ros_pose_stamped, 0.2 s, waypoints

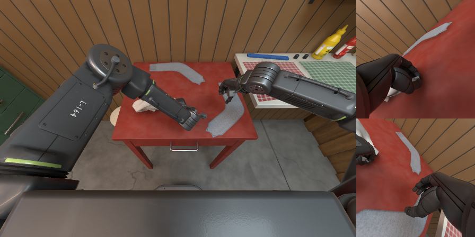R 505 -203 932, 0 0 -100, 97 26 0, 39, tips 13 13 105, 17 66 106, 3 65 105, -10 66 102, -23 68 92. L 528 -12 817, 33 9 -94, -91 -25 -34, 5, tips 14 -35 101, 18 -51 104, 4 -55 104, -10 -53 102, -24 -55 92. Base. Head 0 57. Camera 124 -2 1353, 54 0 -84, 0 -100 0
right_pose: {position: {x: 0.5050, y: -0.2028, z: 0.9317}, orientation: {x: 0.608, y: 0.794, z: 0.000, w: 0.001}}
right_gripper: {position: 0.0395}
right_thumb: {thumb_x: 0.0127, thumb_y: 0.0133, thumb_z: 0.1046}
right_index: {index_x: 0.0175, index_y: 0.0655, index_z: 0.1056}
right_middle: {middle_x: 0.0034, middle_y: 0.0652, middle_z: 0.1054}
right_ring: {ring_x: -0.0105, ring_y: 0.0658, ring_z: 0.1023}
right_little: {little_x: -0.0231, little_y: 0.0678, little_z: 0.0919}
left_pose: {position: {x: 0.5281, y: -0.0118, z: 0.8166}, orientation: {x: -0.783, y: 0.597, z: -0.104, w: 0.138}}
left_gripper: {position: 0.0054}
left_thumb: {thumb_x: 0.0137, thumb_y: -0.0348, thumb_z: 0.1012}
left_index: {index_x: 0.0175, index_y: -0.0508, index_z: 0.1037}
left_middle: {middle_x: 0.0036, middle_y: -0.0548, middle_z: 0.1044}
left_ring: {ring_x: -0.0104, ring_y: -0.0529, ring_z: 0.1023}
left_little: {little_x: -0.0235, little_y: -0.0549, little_z: 0.0919}
base: {forward: 0.0000, left: 0.0000, turn_left: 0.000}
head: {pan: 0.002, tilt: 0.999}

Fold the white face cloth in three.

right_pose: {position: {x: 0.5051, y: -0.2027, z: 0.9317}, orientation: {x: 0.608, y: 0.794, z: -0.001, w: 0.001}}
right_gripper: {position: 0.0400}
right_thumb: {thumb_x: 0.0127, thumb_y: 0.0125, thumb_z: 0.1046}
right_index: {index_x: 0.0175, index_y: 0.0648, index_z: 0.1056}
right_ring: {ring_x: -0.0105, ring_y: 0.0657, ring_z: 0.1023}
right_little: {little_x: -0.0231, little_y: 0.0677, little_z: 0.0919}
left_pose: {position: {x: 0.5305, y: -0.0111, z: 0.8140}, orientation: {x: -0.783, y: 0.598, z: -0.105, w: 0.139}}
left_gripper: {position: 0.0000}
left_thumb: {thumb_x: 0.0137, thumb_y: -0.0387, thumb_z: 0.1002}
left_index: {index_x: 0.0175, index_y: -0.0480, index_z: 0.1032}
left_middle: {middle_x: 0.0036, middle_y: -0.0525, middle_z: 0.1039}
left_ring: {ring_x: -0.0104, ring_y: -0.0507, ring_z: 0.1023}
left_little: {little_x: -0.0235, little_y: -0.0513, little_z: 0.0919}
base: {forward: 0.0001, left: -0.0001, turn_left: 0.000}
head: {pan: 0.003, tilt: 1.000}
